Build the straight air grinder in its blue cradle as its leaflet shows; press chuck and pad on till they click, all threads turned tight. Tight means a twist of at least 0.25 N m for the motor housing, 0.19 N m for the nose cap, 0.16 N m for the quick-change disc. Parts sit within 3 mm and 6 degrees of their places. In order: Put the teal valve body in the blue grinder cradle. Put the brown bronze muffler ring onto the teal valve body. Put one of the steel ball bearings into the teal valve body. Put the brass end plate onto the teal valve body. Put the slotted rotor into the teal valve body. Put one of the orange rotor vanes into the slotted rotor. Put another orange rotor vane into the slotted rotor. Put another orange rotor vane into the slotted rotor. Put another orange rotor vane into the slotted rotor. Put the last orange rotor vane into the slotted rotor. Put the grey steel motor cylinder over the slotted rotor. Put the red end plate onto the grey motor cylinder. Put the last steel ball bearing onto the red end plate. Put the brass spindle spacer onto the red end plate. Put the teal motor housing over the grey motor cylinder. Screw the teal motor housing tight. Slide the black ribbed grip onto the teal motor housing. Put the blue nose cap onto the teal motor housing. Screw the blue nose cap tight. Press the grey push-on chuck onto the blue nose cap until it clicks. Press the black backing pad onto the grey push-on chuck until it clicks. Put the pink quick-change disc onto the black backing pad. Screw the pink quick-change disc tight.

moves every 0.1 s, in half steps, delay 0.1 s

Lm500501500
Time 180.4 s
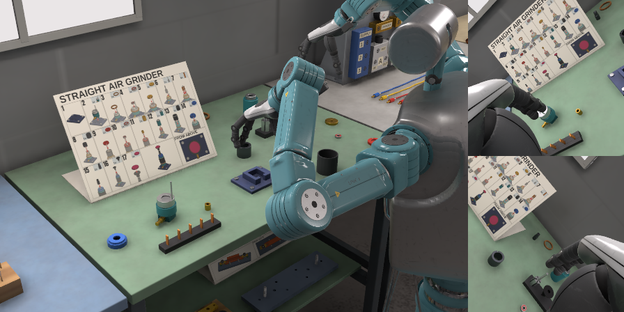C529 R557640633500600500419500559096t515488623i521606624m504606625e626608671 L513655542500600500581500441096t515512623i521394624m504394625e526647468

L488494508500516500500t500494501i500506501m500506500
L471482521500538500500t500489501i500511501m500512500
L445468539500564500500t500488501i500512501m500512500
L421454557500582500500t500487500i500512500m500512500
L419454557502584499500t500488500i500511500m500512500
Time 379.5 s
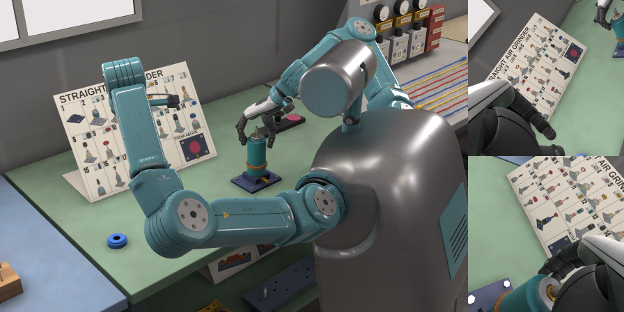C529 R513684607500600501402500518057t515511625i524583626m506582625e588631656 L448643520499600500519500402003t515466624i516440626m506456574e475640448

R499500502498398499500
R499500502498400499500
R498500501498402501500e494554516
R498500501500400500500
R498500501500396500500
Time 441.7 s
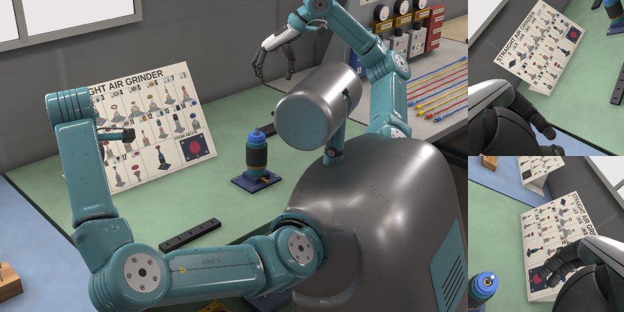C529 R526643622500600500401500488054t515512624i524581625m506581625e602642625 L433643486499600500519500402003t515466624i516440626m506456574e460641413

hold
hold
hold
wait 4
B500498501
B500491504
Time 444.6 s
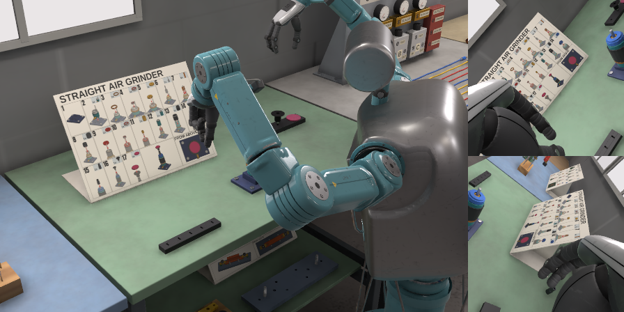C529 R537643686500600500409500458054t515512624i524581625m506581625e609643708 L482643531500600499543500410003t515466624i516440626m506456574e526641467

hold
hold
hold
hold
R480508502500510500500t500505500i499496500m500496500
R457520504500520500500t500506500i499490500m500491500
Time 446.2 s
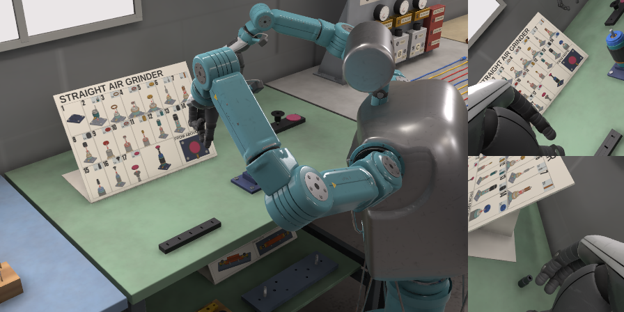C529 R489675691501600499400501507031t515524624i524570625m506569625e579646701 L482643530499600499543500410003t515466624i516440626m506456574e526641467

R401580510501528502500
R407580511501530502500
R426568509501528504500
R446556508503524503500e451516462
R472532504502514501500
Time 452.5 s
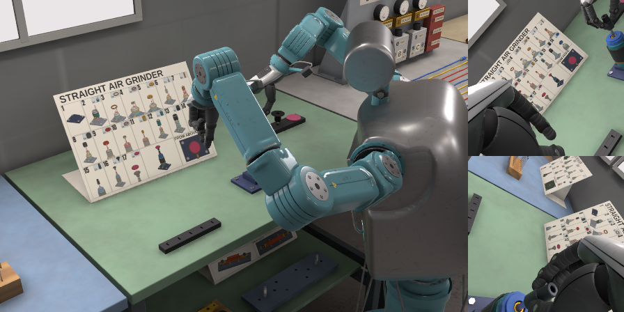C529 R514666608498600498401497484010t516536623i524560625m507560625e565627682 L482643530500600500543500410003t515466624i516440626m506456574e526641467

R500510500
R500510500
R500510500
R500514500
R500500500
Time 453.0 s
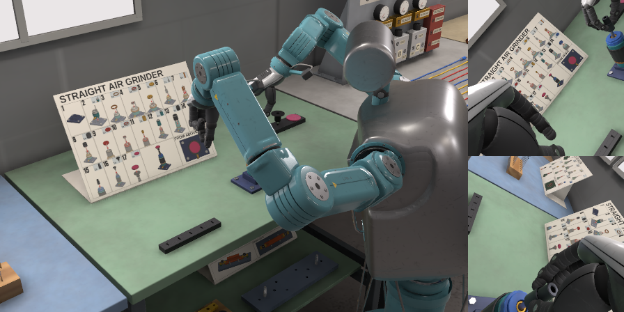C529 R514667608497600497401496484010t515535623i524560625m506560624e565628682 L482643530499600500543500410003t515466624i516440626m506456574e526641467

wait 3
R500500500
hold
hold
R500496500
R500494500
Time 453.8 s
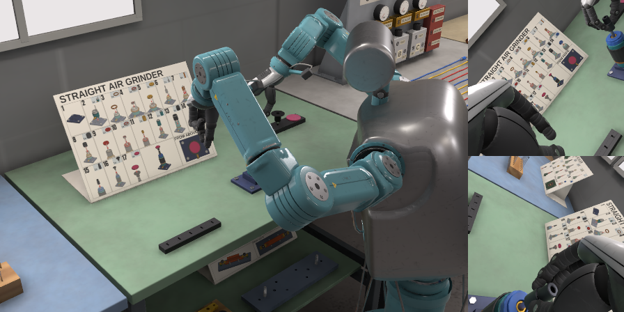C529 R514667608498600498401497484010t515536623i524560625m506560625e565628682 L482643530500600500543500410003t515466624i516440626m506456574e526641467

hold
hold
hold
R500498500501500502500
R499498498502500506500
R499500498502500508500
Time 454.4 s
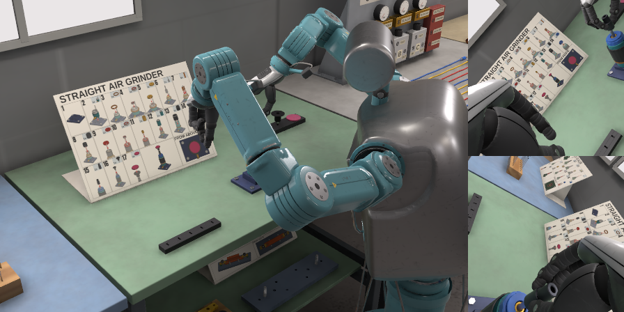C529 R514666608496600498401496484010t515536623i524560625m506560625e565628682 L482643530500600500543500410003t515466624i516440626m506456574e526641467

R500500500502500508500
R500502500502500506500
R500506500501500504500
R500510500
R500512500
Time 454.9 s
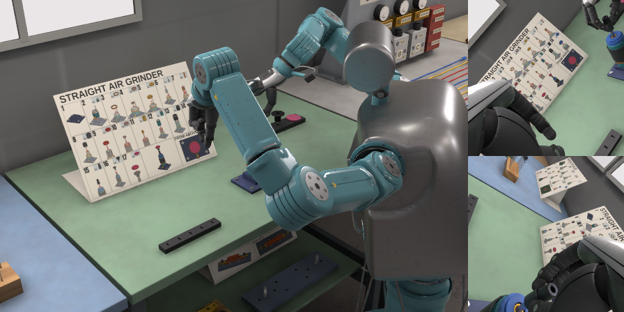C529 R514668608492600499402492484010t515536623i524560625m506560625e565628682 L482643530500600500543500410003t515466624i516440626m506456574e526641467

R500512500
R500512500
R500512500
R500512500
R500512500t502521492i497487495m499488494
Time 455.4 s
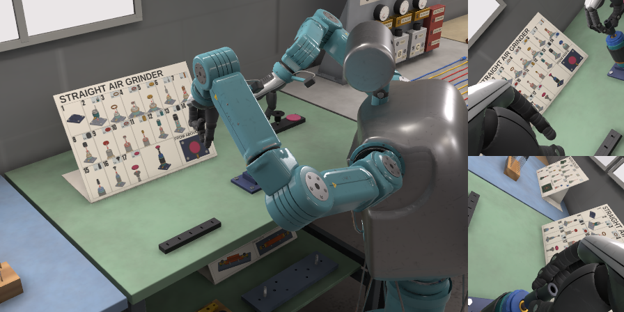C529 R514671608492600499402492484010t515536623i524560625m506560625e565629682 L482643530500600500543500410003t515466624i516440626m506456574e526641467

R500512500
R500510500
R500506500
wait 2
R500508500
R500512500
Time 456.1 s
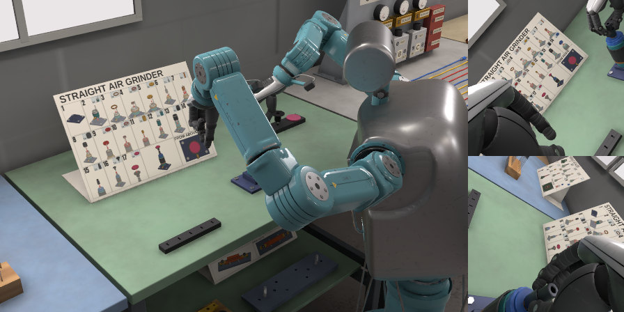C529 R514673608491600499402491484010t515535623i524560625m506560624e564630683 L482643530500600500543500410003t515466624i516440626m506456574e526641467

R500516500
R500520500
R501522502
R501524502
Rt503523490i498490496m500489495
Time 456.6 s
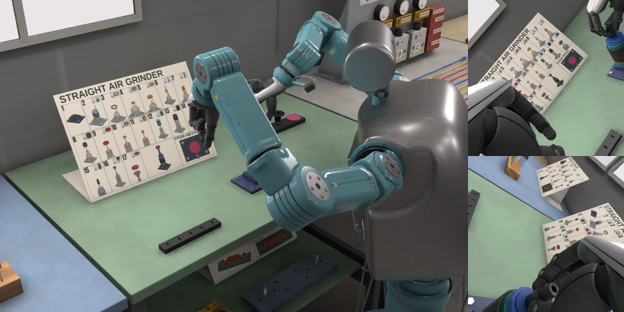C529 R514673608490600499402490484009t515535623i524560624m506559624e564631683 L482643530499600500543500410003t515466624i516440626m506456574e526641467

hold
R501516502
R500508500
R500502500
R500496500
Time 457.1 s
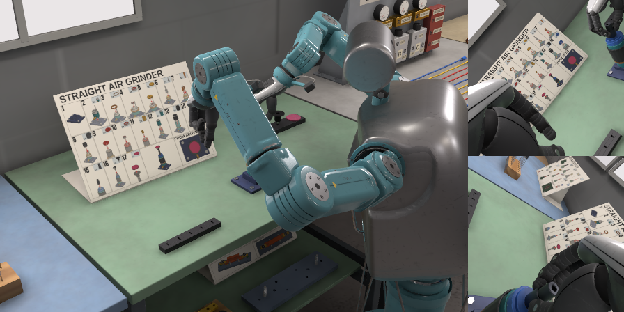C529 R514673608491600499402491484010t516536623i524561624m506560624e564631683 L482643530500600500543500410003t515466624i516440626m506456574e526641467

R500496500
hold
hold
hold
hold
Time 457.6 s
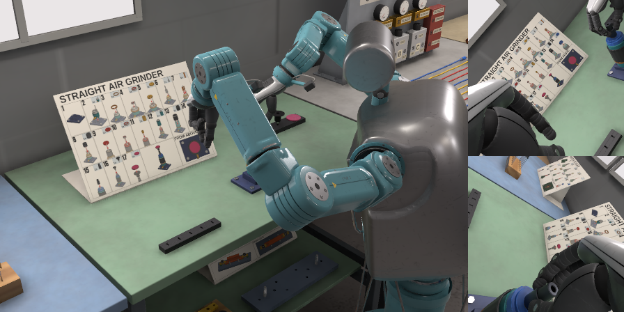C529 R514673608492600499402492484010t516536623i524561624m506560624e564630683 L482643530500600500543500410003t515466624i516440626m506456574e526641467

Rt502516494i499492497m499492496
R500496500t500505498i500498499m500497499
Rt500499500i500501500m500501500
Rt500499500m500502500
Rt500499500i499502500m500502500
R500494500t500498500i500502500m500502500
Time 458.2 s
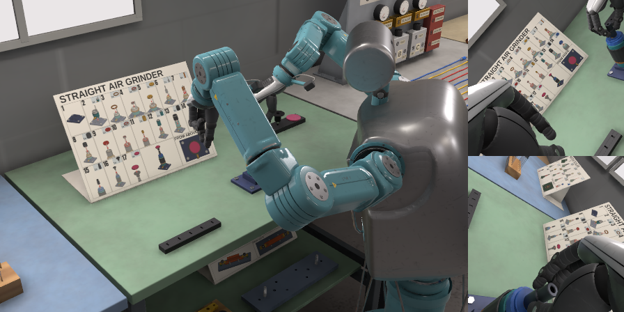C529 R514672608492600499402492484014t515533623i524563625m506562625e564630683 L482643530500600500543500410003t515466624i516440626m506456574e526641467

R500474500t500493500i500507500m500506500e509482495
R501454502500498500500t500485500i500514500m500513500
R503446510500490500500t500482501i500517501m500516501
R505452526499482498500t500484501i500514501m500514501
R514474561501470498500i500507500
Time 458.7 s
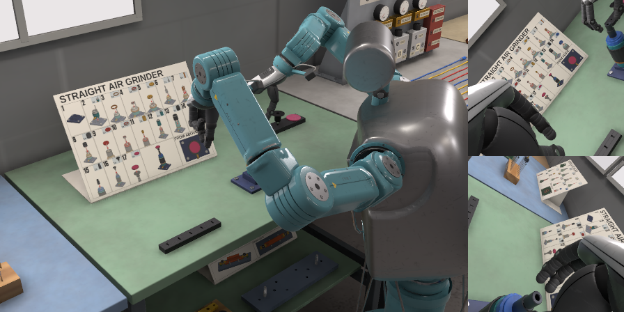C529 R514663609492600499403492479046t515517624i524579625m506577625e568628685 L482643530500600500543500410003t515466624i516440626m506456574e526641467

R522498596501458498500m500504500
R529516619501456496500
R530526623501456496500e587572577
R530532623503458497500
R530534623503458497500
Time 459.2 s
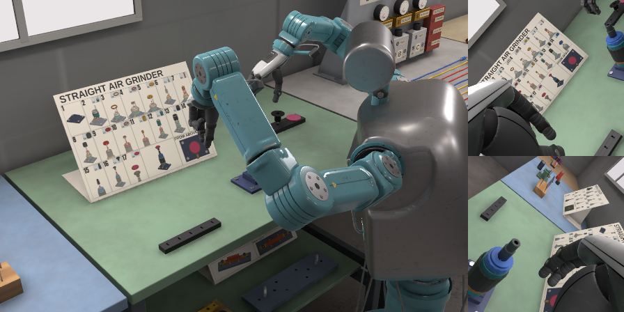C529 R520665636495600497416494446058t515510624i524583625m506583626e588645705 L482643530500600500543500410003t515466624i516440626m506456574e526640467

R530540623503460497500
R527542619503460497500
R529544619503460497500
R529546619503460497500e540526509
R529548619505458496500e526516505
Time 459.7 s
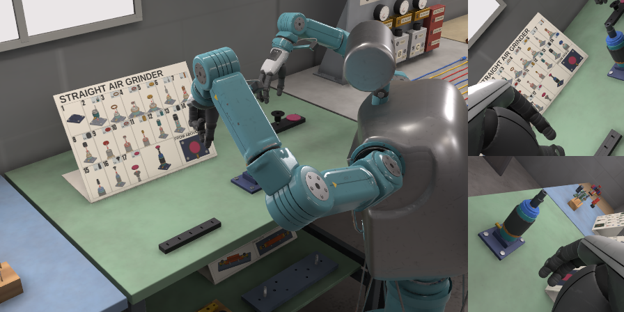C529 R528675667498600497440497420058t515510624i524583625m506583626e604657710 L482643530500600500543500410003t515466624i516440626m506456574e526641467

R526550611505456496500
R520548590505458496500
R515544564504464499500
R506526534504478499500
R501510512
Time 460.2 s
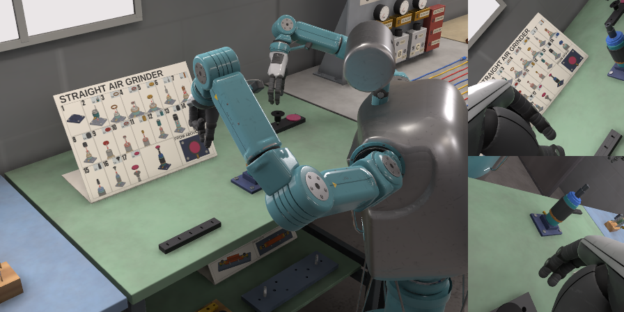C529 R534687691499600499471499404058t515510624i524583625m506583626e604661711 L482643530500600500543500410003t515466624i516440626m506456574e526641467

hold
hold
hold
R499526498502498499500
R500552500
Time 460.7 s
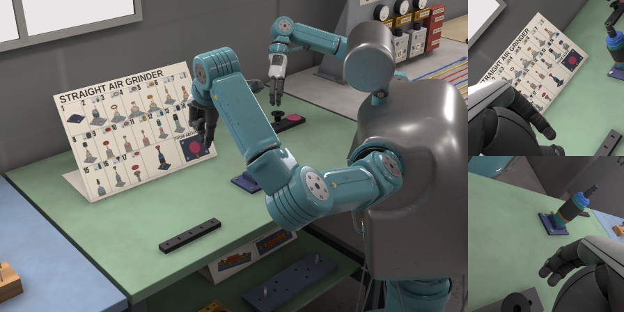C529 R534688691500600500473500404058t515510624i524583625m506583626e604661711 L482643530500600500543500410003t515466624i516440626m506456574e526641467

R500564500
R501556502
R502534499
hold
R500502500
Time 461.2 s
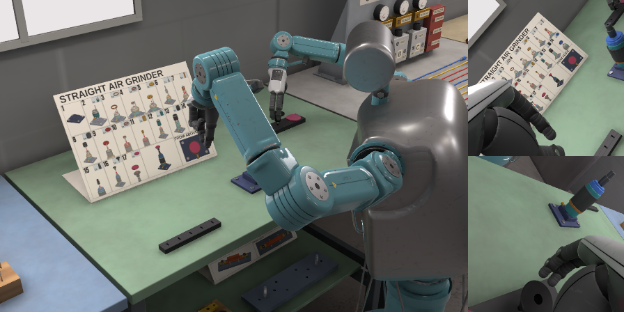C529 R534700691500600501474501404058t515510624i524583625m506583626e606665711 L482643530500600500543500410003t515466624i516440626m506456574e526641467

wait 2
Rt500507500i500494500m500494499
Rt500512500i500488500m500488499
Rt500513500i500488500m500488500
Rt500502500i500499500m500499500
Rt500506499i499499500m500499499
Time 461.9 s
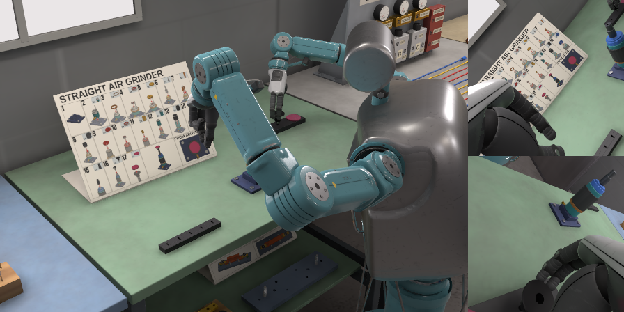C529 R534701691500600501474501404041t515518625i524574625m506574626e606665711 L482643530500600500543500410003t515466624i516440626m506456574e526641467

Rt501513497i499496499m500496498
Rt501515497i499493499m500494498
Rt501515497i499491498m500491498
R500494500
R500484500
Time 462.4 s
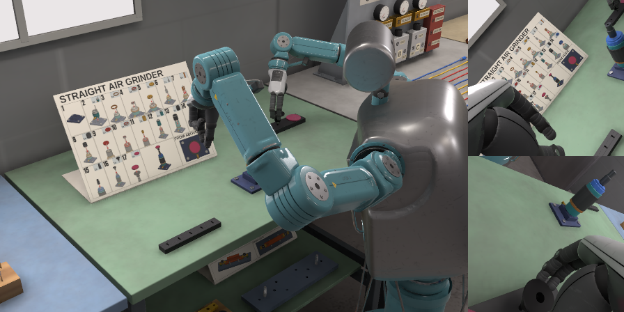C529 R534701691500600501474501404039t516521624i524575625m506574625e606665711 L482643530500600500543500410003t515466624i516440626m506456574e526641467

R499470498i499492499
R498462494
R493448475e485480498
R486432446e476474497
R481420420e465470494
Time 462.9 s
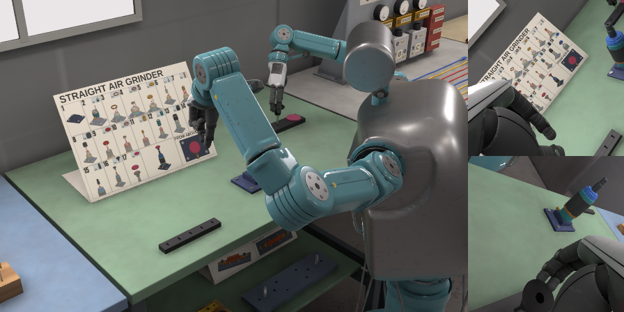C529 R533691688500600501474501404039t516521624i524574625m506574625e602661710 L482643531500600499543500410003t515466624i516440626m506456574e526641467

R476420405
R474424397
R472430396
R471432394e436460475
R473434393e437452469
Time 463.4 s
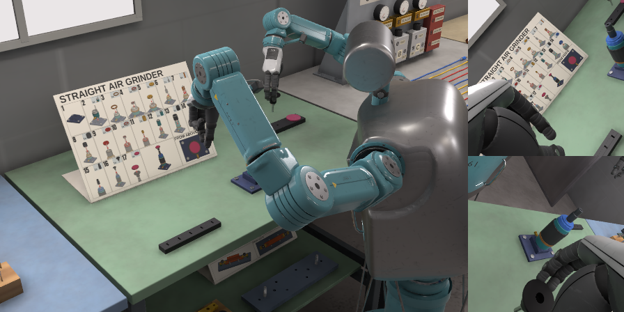C529 R526671662500600501474501404039t516521624i524574625m506574625e588652706 L482643530500600499543500410003t515466624i516440626m506456574e526641467

R472436391
R472438389
R471442388498500501500
R471446386e434450438
R471452386e440452432
